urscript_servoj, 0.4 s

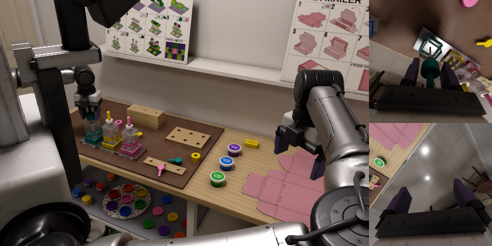R joints 109 36 -93 89 105 -98 54, 560 -187 327, 0 0 -100, 0 -100 0, 94. L joints 88 109 -94 115 88 -84 61, 272 596 140, 0 0 -100, 82 -57 0, 47. Torso joints 340. Base. Camera 70 -513 728, 44 74 -51, 87 -50 1
servoj([1.8940, 0.6260, -1.6309, 1.5543, 1.8305, -1.7043, 0.9378]) # right
rq_move(0) # right
servoj([1.5302, 1.9038, -1.6462, 2.0048, 1.5358, -1.4616, 1.0640]) # left
rq_move(126) # left
set_torso([0.340])
set_base([0.000, 0.000, 0.0000])

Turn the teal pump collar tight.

servoj([1.5296, 1.9053, -1.6465, 2.0040, 1.5388, -1.4586, 1.0715]) # left
rq_move(154) # left
set_base([0.000, 0.000, -0.0004])
